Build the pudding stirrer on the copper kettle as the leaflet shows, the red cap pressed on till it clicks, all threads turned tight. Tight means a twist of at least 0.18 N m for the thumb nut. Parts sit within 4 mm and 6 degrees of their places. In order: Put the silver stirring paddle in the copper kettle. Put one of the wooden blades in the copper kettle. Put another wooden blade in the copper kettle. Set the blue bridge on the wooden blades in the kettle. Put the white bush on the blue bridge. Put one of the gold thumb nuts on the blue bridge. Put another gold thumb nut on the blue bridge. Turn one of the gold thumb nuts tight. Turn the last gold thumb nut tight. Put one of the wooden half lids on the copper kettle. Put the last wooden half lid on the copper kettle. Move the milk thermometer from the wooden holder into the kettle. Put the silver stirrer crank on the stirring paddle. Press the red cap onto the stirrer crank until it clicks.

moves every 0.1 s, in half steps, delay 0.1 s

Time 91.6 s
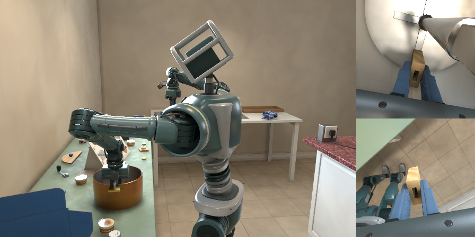C513 R493576644500600501532499595017e562549658 L435648536501600500600499509017e424552473

hold
hold
L500500500500500500521
hold
hold
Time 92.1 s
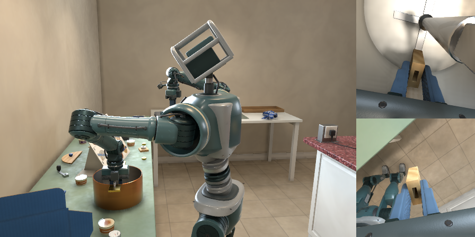C513 R493576644500600501532499595017e562549658 L435648536501600500600499509030e424552473

hold
hold
hold
R496502497500502500500 L500492500
R490506487500506500500 L500480500
R479512472500512500500 L500456500
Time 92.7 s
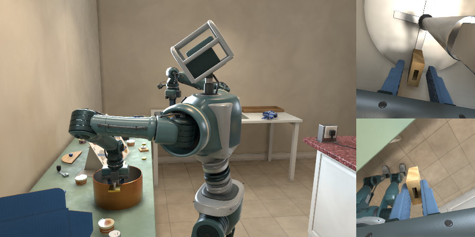C513 R492577643500600501534499594017e561549658 L435646536501600500600499509038e424551472

R464518456500518500500 L500428500e508456483
R448526440500526500500 L500408500e511442478
R437532425500534500500 L500398500
R429536416500538500500 L496402480
R427538412500540500500 L488414449
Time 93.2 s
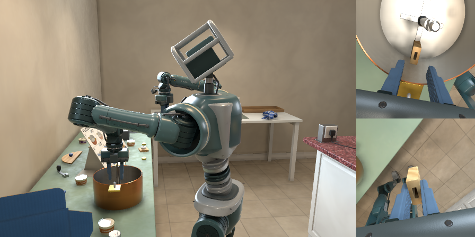C513 R479584627500600501556499583017e545544659 L434623535500600500600500509038e428539465

R425538412500542502500e401474482 L480430416
R425538412500542502500e398476474 L473448392
R425538410498540502500e395480464 L469460381
R425538410498540500500e394490458 L469466379
R425538412500542500500 L469466377
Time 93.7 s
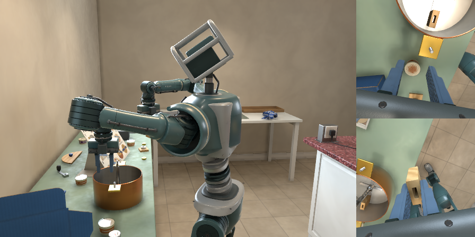C513 R459594604500600500582499558017e517539651 L427609508500600501600500509038e440539435

R425538412500542502500 L469466377
R425538412500540502500 L470468383
R425538414500540502500 L473470392
R427542416500540502500 L477474414
R430546422500538502500 L483484442
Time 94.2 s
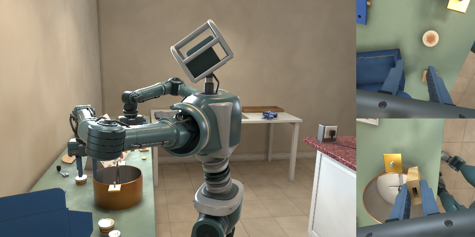C513 R440604581500600501597500525017e492541634 L420601480500600501600500509038e457551415

R444554438500530502500 L490492467
R465564462500518500500
R484562484500510500500
R494546497
R498528500
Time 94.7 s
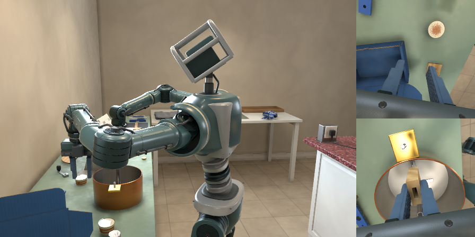C513 R431619572500600501600500509017e483549624 L419600476500600500600500509038e459552413

hold
hold
hold
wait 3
R500500502
hold
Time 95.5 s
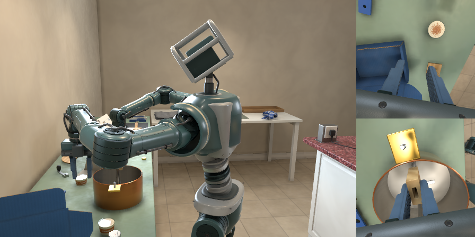C513 R431620572500600501600500509017e483549624 L419600476500600500600500509038e459552413

hold
hold
R498510498500498500500
R496524497498496500500
R492542497498494500500
R490554497498494502500
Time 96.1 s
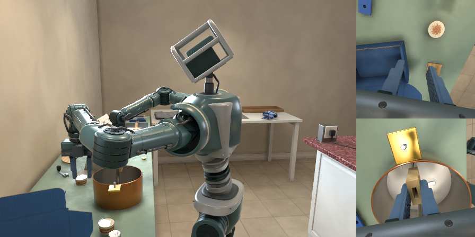C513 R430625572500600500599500512017e482552623 L419600476500600500600500509038e459552413

R492554497500494502500
R493546495500494502500
R496534497
R498524500e495508493
R500518500e498506496
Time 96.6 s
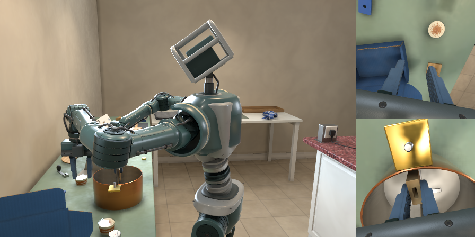C513 R429636571499600500599501515017e481558621 L419600476500600500600500509038e459552413

R500514500e498504496
hold
L498500500
R500510500
hold
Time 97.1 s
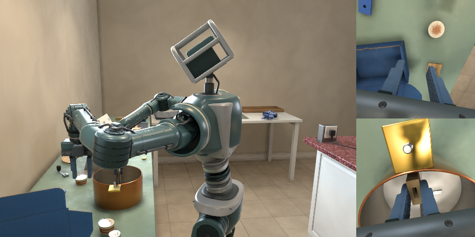C513 R429637571499600500599501515017e480558621 L419600476500600500600500509038e459552413

R500508500
R500504500
R500500500
hold
R498504500
R498508500
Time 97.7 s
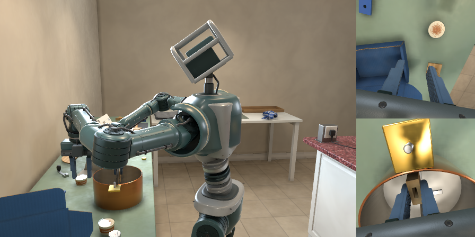C513 R429637571499600500599501515017e480558621 L419600476500600500600500509038e459552413

R498512500
hold
R500512500
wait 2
R500506500
R500500500
R502500500
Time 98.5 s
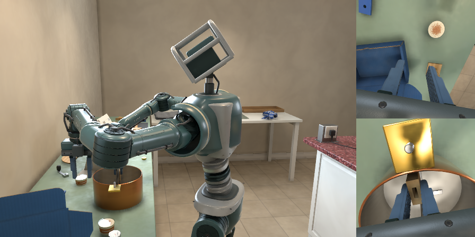C513 R429637571499600500599501515017e480558621 L419600476500600500600500509038e459552413

R504502500
R504508500
R502512500
hold
hold
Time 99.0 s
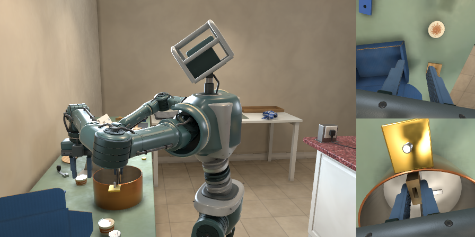C513 R429637571498600500599502515017e480558621 L419600476500600500600500509038e459552413

R502502502
R502490500
R502474500500500498500 L500500500
R500458500
R498454500
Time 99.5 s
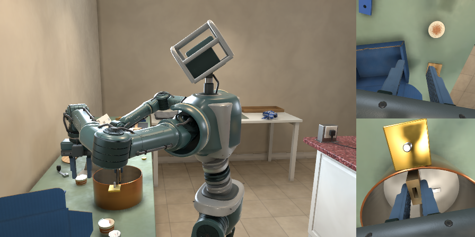C513 R429632571499600500599501515017e481556622 L419600476500600500600500509038e459552413

R498454500
R498456500
R500456500
R500462500
R500470500
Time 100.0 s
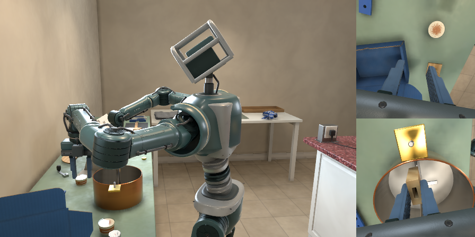C513 R429621571499600500599501515017e482550622 L419600476500600500600500509038e459552413

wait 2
R500500500
hold
R500502500
R500514500
R502528500500502500500
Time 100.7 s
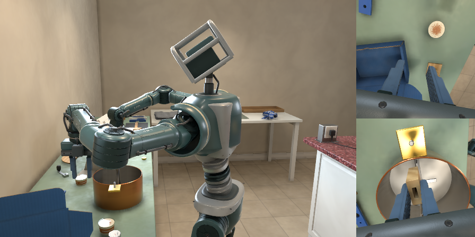C513 R429619571499600500599501515017e482549622 L419600476500600500600500509038e459552413

R504544502500504500500
R506556501500504500500
R506558501500504500500
R502552502498504500500
R502538502
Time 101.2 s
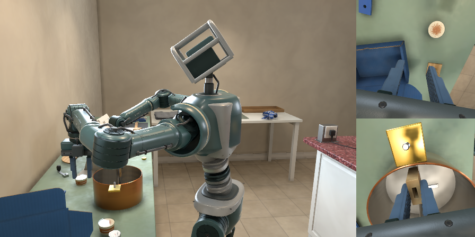C513 R430631571500600500599501512017e481556622 L419600476500600500600500509038e459552413

R502526502
R500518500
R500516500
R500510500
hold
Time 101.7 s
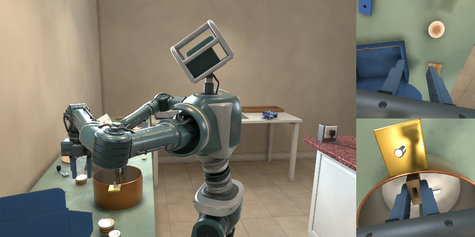C513 R430638571500600499599501511017e481559622 L419600476500600500600500509038e459552413

hold
R500510500
R500520500
R500532500
R500536500
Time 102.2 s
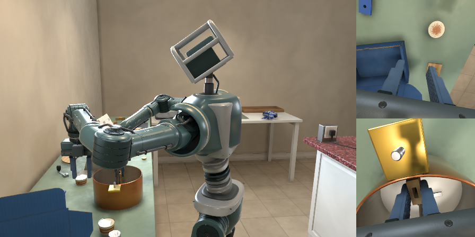C513 R430641571500600499599501511017e481561621 L419600476500600500600500509038e459552413

R500530500
R500520500
hold
hold
hold
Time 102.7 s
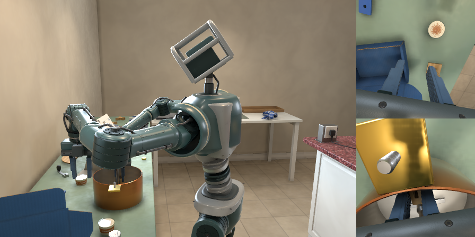C513 R430646571500600499599501511017e480564621 L419600476500600500600500509038e459552413

R500500500500500500521 L500500500500500500528
hold
hold
hold
hold
hold
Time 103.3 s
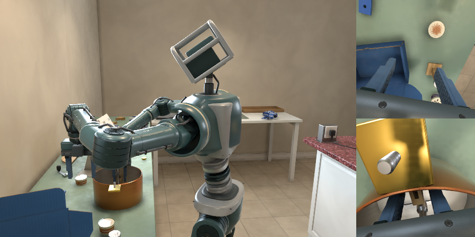C513 R430646571499600499599501511038e480564621 L419600476500600500600500509066e459552413

R500498500 L498502500
R500488500 L491506509
R500472500 L478514519
R498446500 L458528537e460464535
R498424500 L440542552e442464553
R498406502 L426550567e428472571
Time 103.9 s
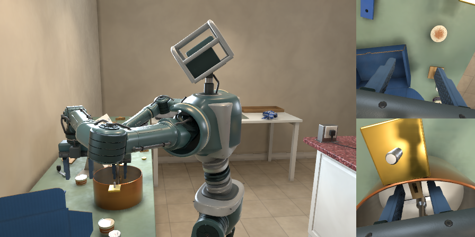C513 R430638571499600499599501511038e481558622 L413604481500600500600500509066e451547420

R503404506 L419558576
R521414526 L413560579
R542432549e545450553 L411562579502502502500
R563452573 L411560581
R575468586 L413560581
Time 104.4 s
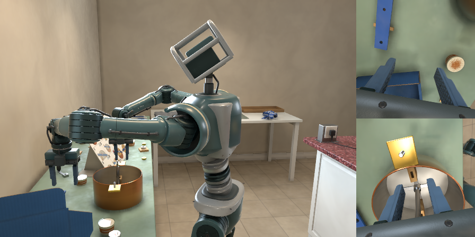C513 R436617578499600499599501511038e490545633 L391620500501600500600499508066e432546445

R580478593 L413562581
R580480595 L415562579e463546623
R580480595 L426562569e474550620
R580478593502500498500 L440562554
R580476591 L464554533
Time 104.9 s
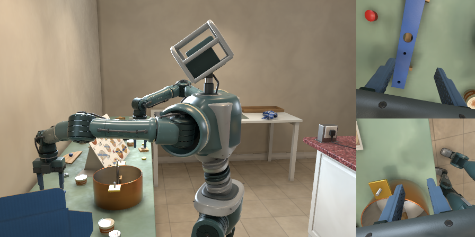C513 R456611602499600499599501511038e516543652 L371636519501600500600499508066e424558475

R582478593 L485540512
R582478595 L496520502
R580480593
R578480593e620520512
R578478591
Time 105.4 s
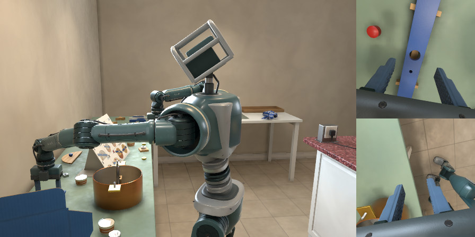C513 R477605626499600499599501511038e548548659 L367643522500600500600500508066e424563479

R573480584
R561482573
R543488553
R526492533
R512496517
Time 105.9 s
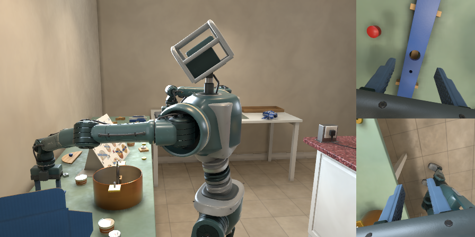C513 R493600644499600499599501511038e567554658 L367643522500600500600500508066e424563479

hold
hold
hold
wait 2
R498502498
hold
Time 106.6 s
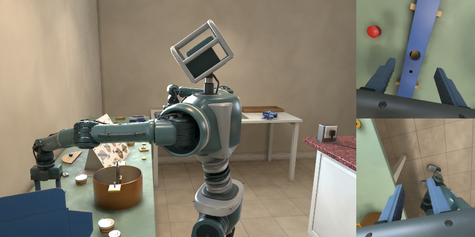C513 R493600645500600500599500511038e567554658 L367643522500600500600500508066e424563479

L500502500
hold
hold
L498512500500502500500
L498528500
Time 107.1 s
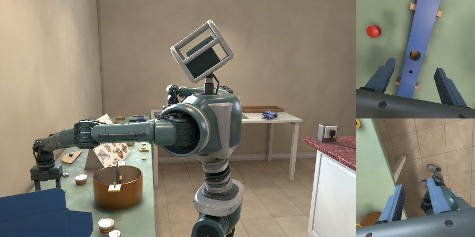C513 R493600645500600500599500511038e567554658 L367643522500600500600500508066e424564480

L498544500
L498548502
L500548502
L500544500
L500538500
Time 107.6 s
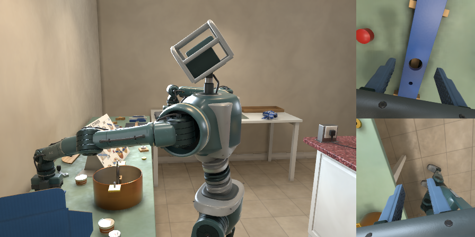C513 R493600645500600500599500511038e567554658 L367655522500600500600500507066e425572484

L500532500
L500518500
L500506500
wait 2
L500500500500500500460
L500500500500500500460
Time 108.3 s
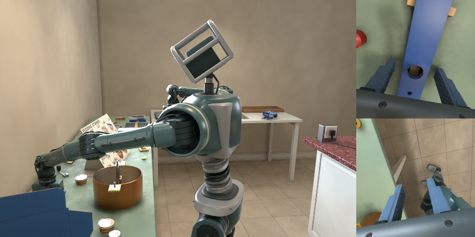C513 R493600645500600500599500511038e567554658 L367659522500600500600500507066e426575486

L500500500500500500460
L500500500500500500460
L500500500500500500460
L500500500500500500460
hold
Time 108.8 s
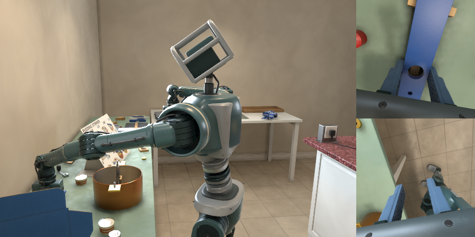C513 R493600645500600500599500511038e567554658 L367659522500600500600500507039e426575486

hold
L500494500
L500480500
L500456500500498500500e492464483
R502500500 L502428500500496500500e491444473
L507408493500484500500e491430459
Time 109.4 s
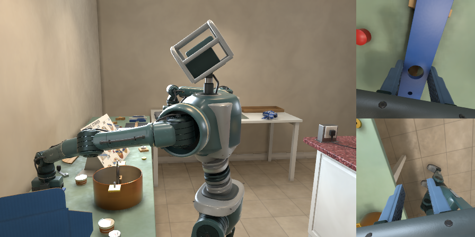C513 R493600645500600500599500511038e567554658 L367652522500600500600500509039e424568482

L518400486500462500500
L529410476500440500500
L537426471500426500500
L538442467500418498500e513448438
L540454467500416498500e514454446
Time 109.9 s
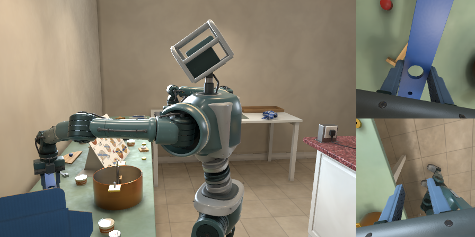C513 R494600645500600500599500511038e567554658 L374631516499600500581501558039e425552466

L543462469500416500500e516460448
L543466469500416500500e516468450
L540466467500414500500e520478445
L540466467500414500500e520488445
L541466469500414500500e522490447
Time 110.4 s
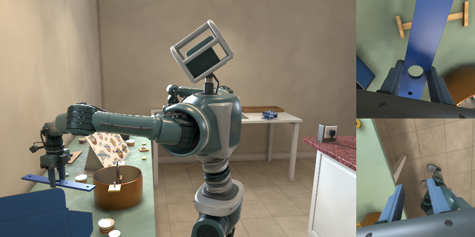C513 R493600645500600500599500511038e567554658 L385621508500600500518501598039e430544452

L541464469500416498500e523482455
L541466469500416498500e525480457
L543466469500414500500e526490452
L543466469500414500500e526504450
L541466469500416500500
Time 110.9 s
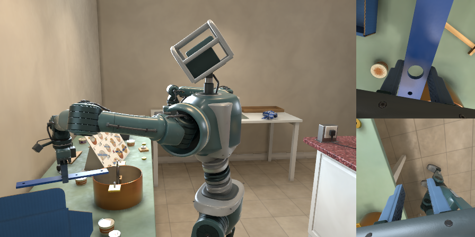C513 R493600645500600500599500511038e567554658 L396613500500600500445500583039e437542439

L537468471500422500500
L531472476500434500500
L524478481500450498500
L517486488500466498500
L509492495500480500500
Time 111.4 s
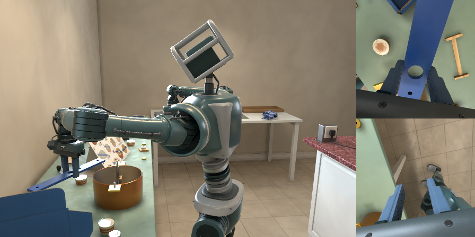C513 R494600645500600500599500511038e567554658 L403607494501600500410501543039e442542431

hold
L500498500
hold
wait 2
B500497502
B500494504
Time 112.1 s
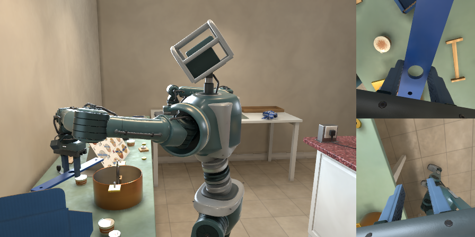C513 R493600645500600500599500511038e567554658 L404606494501600500408501540039e443542431

B499490507
B499487509
B499484511
B499481513
B498478516
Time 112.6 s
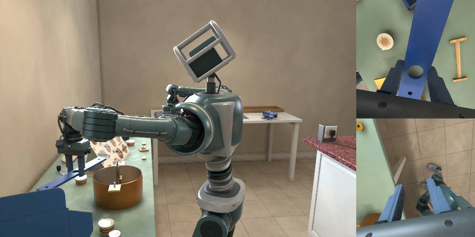C513 R493600650500600500599500515038e566554665 L408606496501600500407501537039e449542434

B498475518
B498473519
B499470521
B498468522
B498466524
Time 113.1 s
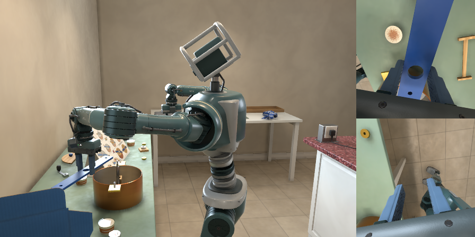C513 R490600660500600500598500522038e562554680 L417606500501600500405501530039e463542441

B498465525
B498463526
B498461527
B498460528
B498460529
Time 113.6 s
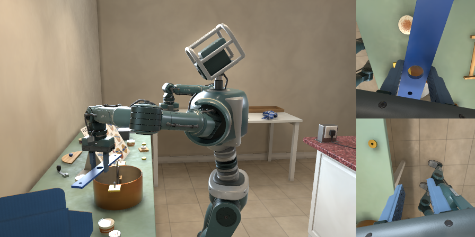C513 R486600672500600500595500531038e556554700 L429606506501600500402501521039e480542452

B498459529
B498459529
B498459529
B498459529
B498459529
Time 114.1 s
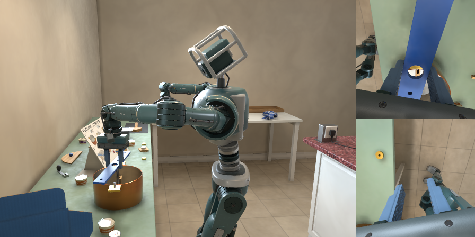C513 R480600686500600500591500541038e546554720 L441606514501600500401501510039e497542466

B498460528
B498461527
B498463526
B498465525
B498466524
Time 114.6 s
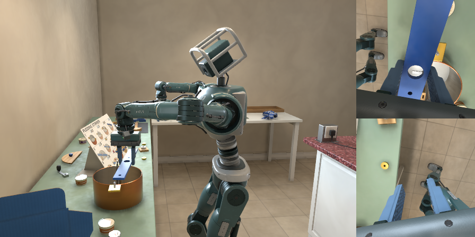C513 R473600697500600500587500550038e536554738 L451606523501600500400501501039e512542480

B498468522
B498470521
B498473519
B498476518
B498479515
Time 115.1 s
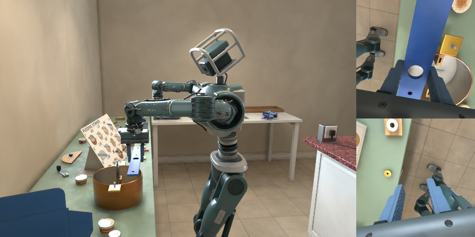C513 R467600706500600500583500556038e527554751 L458606530501600500400501493039e522542492

B499481513
B499484511
B499487509
B499491507
B500494505
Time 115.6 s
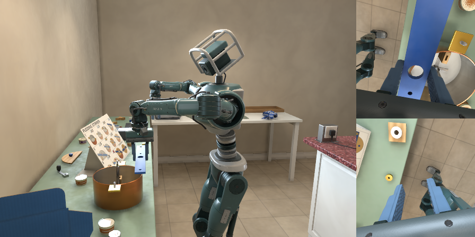C513 R464600710500600500581500559038e522554757 L461606534501600500401501489039e527542498

hold
hold
hold
hold
hold
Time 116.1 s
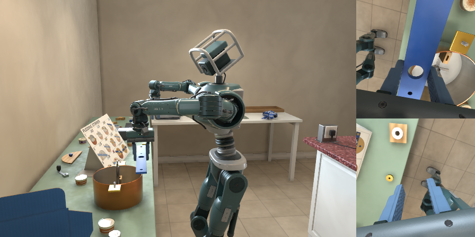C513 R464600710500600500580500559038e521554758 L462606534501600501401501489039e527542499

hold
L491500507
L478502517
L460504528
L448508536
L441508540500502500500
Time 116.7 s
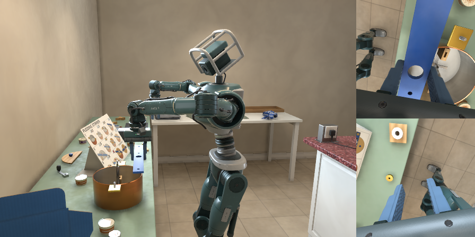C513 R464600710500600500580500559038e521554758 L456607538501600500401501489039e519541503

L439508541
L439508541
L441508542502500501500e441496547
L439508541
L442510538
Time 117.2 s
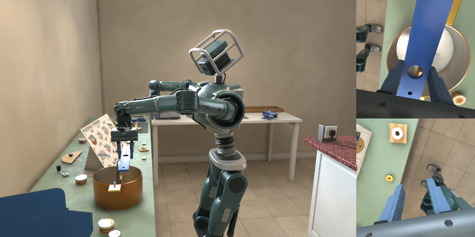C513 R464600710500600500580500559038e521554758 L440610549501600501401501490039e503540515

L458524528500502500500
L477538514
L491546505
L497546501
L500540500
